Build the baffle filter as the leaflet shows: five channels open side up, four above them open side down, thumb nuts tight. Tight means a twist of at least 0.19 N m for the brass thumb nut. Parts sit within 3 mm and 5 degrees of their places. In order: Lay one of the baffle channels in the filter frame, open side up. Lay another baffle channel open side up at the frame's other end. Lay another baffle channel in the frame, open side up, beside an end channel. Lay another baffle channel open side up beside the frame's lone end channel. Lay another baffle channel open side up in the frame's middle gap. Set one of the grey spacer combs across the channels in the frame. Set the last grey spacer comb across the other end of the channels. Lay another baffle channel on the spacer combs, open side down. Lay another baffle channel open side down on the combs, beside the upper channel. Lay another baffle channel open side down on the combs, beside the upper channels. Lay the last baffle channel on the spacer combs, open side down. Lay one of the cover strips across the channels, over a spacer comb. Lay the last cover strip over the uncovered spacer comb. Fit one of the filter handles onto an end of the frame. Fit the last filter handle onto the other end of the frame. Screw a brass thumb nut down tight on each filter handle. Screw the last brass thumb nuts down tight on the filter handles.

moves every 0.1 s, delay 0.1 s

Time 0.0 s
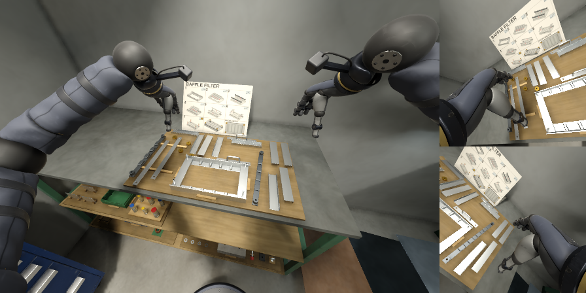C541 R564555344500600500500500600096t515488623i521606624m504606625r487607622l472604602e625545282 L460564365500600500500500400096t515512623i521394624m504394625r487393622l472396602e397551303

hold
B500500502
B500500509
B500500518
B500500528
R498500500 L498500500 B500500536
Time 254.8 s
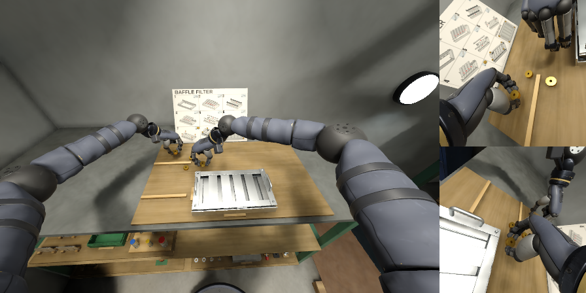C541 R487616361500600501401500514019t515529624i524562625m506563625r491540559l479540553e576553316 L450619380500600500420500440018t515470624i524437626m506436625r490460558l479461553e393568298

R556494496499495500500t501512497i499493498l500501498e544499487 L542487457500525500500
R556497496499495500500t501514497m499494498e543501484 L541486458499525500500
R555497495500495500500t502514496i499492498m499493498r499501499l500501499e540502483 L538486460499524500500m500506498r499499499l500499499
R555497494500495500500e537503482 L534491464499522500500
R555497495499495500500r499501499l500501499e535504480 L529498471499518499500
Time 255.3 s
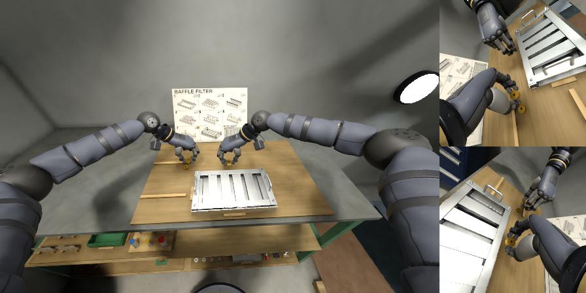C541 R517612358500600501400500505018t515529624i524562625m506563625r490541557l479541551e598552307 L471612359499600501402499481018t515470624i524437626m505436625r490459556l478459551e393567299

R554498495499495499500r500501499e531504480 L521503479499513499500r500498500l500499500
R552498496499495499500e526501481 L513505487499508500500
R545500496499495500500 L506504493499504500500
R536502497500496500500
R526505498
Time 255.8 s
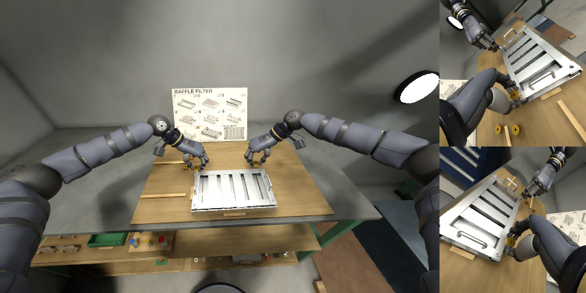C541 R543612356500600500400500496018t515529624i524562626m506563625r490542556l478542551e612554297 L477614352500600500400500495018t515470624i524437626m505436625r490457556l478458551e396569300

R516505499 L500500500
R508504499499499500500
hold
R500500500500500499500
hold
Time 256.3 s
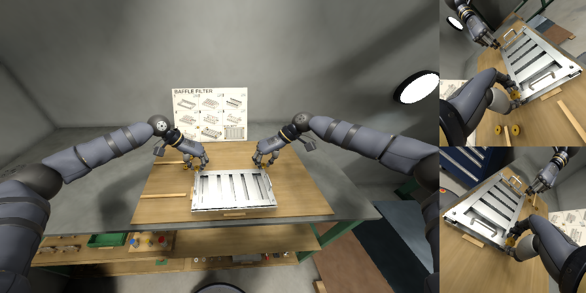C541 R547614356500600500400500495018t515529624i524562626m506563625r490542556l478542551e614555295 L477614352500600499400500495018t515470624i524437626m505436625r490457556l478458551e396569300

hold
hold
R500500499501500500500 L500500500501500500500
R499501499 L500501500
R500502499 L499502499
R500503499 L500503499
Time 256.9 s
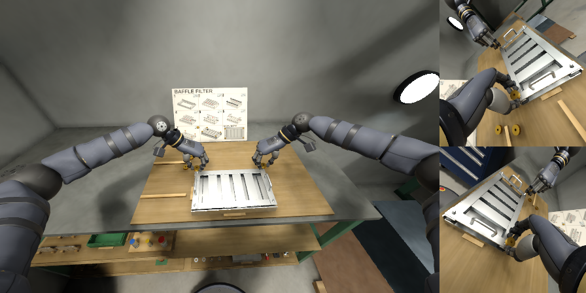C541 R547614356500600501400500495018t515529624i524562626m506563625r490542556l478542551e614555295 L477614352500600500400500495018t515470624i524437626m505436625r490457556l478458551e395569300

R500503500 L500504500
R500504500 L500504500
R500504500 L500504500
R500504500 L500504499
R500504500t500514496r500501499 L500504499
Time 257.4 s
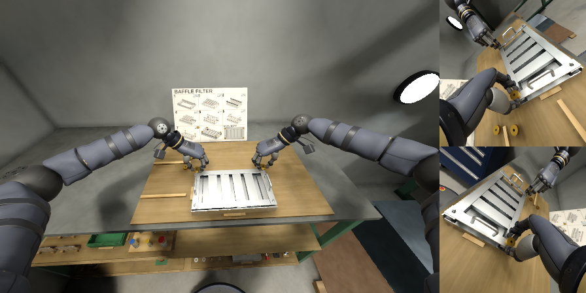C541 R547616355500600501400500495018t515529624i524562626m506563625r490542556l478542551e614556295 L477616352500600500400500495018t515470624i524437626m505436625r490457556l478458551e396570300

R500503500 L500503500
R500502500
hold
R500500500
hold
Rt500507499i499496499m500497499 Lt501493498i499504499m500503499
R501499501t501500500i500499500m500499500 L500499500t499500500i500501500m500500501
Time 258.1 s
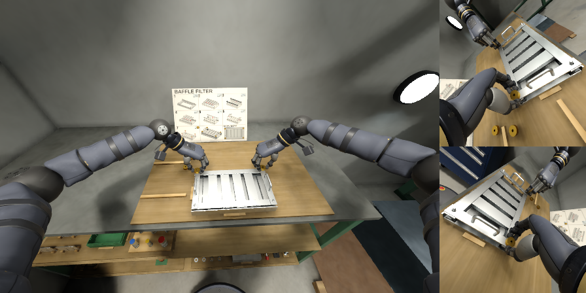C541 R547617355500600501400500495019t515529624i524562626m506563625r490543556l478542551e614557295 L477617352500600500400500495018t515470624i524437626m505436625r490457556l478458551e396570300

R501499501499500500500t500499500i500502500m500502500 Lt500502500i500498500m500498500
Rt500497500i500503500m500503500 Lt500503500i500497500m500497500
R501500500t500496500i500503500m500504500 L499500500t500503500i500497500m500497500
R502500500m500503500 L498500500m500497500
R504500500t500499500i500502500 L497500499i500497500m500499500r500501501l500501501
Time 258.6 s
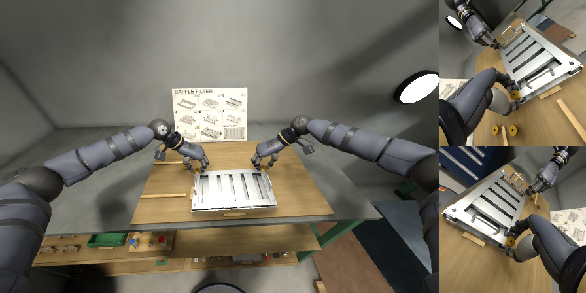C541 R548617356500600500400500495027t515525624i525566626m506567626r490543556l478542551e614557295 L477617352500600500400500495026t515474624i524433626m505432625r490457556l478458551e395570299

R505500500e502497498 L495500499
R504500505i499500499e498497502 L496500495
R503501512e492500508 L497501487m500502499
R496501513i499496499m500498499 L504501487m500504499
R484500506i498493499 L516501494m501507498e507498506
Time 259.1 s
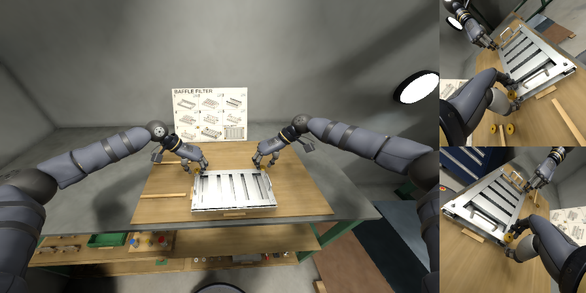C541 R549617359500600500400500495030t515525624i525571626m506568626r490543556l478542551e611556298 L476617348500600500400500495030t514474624i524430626m505429626r490458557l478459552e393570298

R482500496i499493499 L517500504i500501500
R494501488i500500499m500501500r500499504l500499503 L506500512m500501500r500500502l501500502
R501500483i500502500 L500500516m500499501r500502503l500500503
R498500480t504503499r500499504l500499503 L502500519
R502500484t506506499 L498500516t494494499m500499500r500500502l500500502
